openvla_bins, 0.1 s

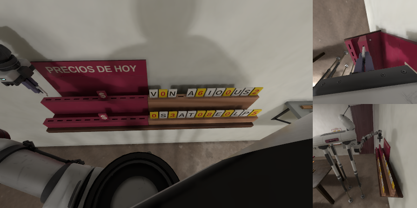R -545 -67 538, 2 61 79, -2 -79 61, 5. Base. Head -23 52. Camera 1429, 0 -61 -79

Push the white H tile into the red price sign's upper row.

128 128 128 128 128 128 0 128 128 128 128 128
